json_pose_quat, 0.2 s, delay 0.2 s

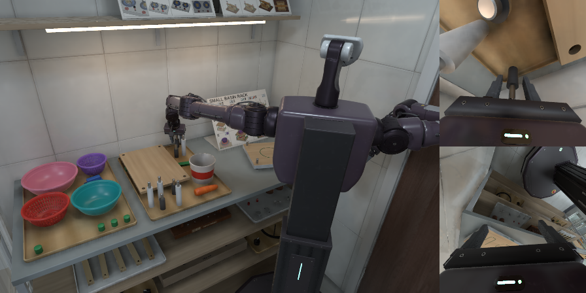R 342 -228 164, 8 41 -91, -98 18 0, 110. L 483 705 42, 34 4 -94, -13 99 0, 43. Base. Camera -912 124 823, 86 20 -48, 24 -97 2
{"right": {"position": [0.342, -0.228, 0.164], "rotation": [0.166, -0.627, 0.748, 0.137], "gripper": 0.110}, "left": {"position": [0.483, 0.705, 0.042], "rotation": [0.172, -0.063, 0.983, 0.012], "gripper": 0.043}, "base": [0.000, 0.000, 0.000]}

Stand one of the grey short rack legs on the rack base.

{"left": {"position": [0.484, 0.705, 0.037], "gripper": 0.003}}
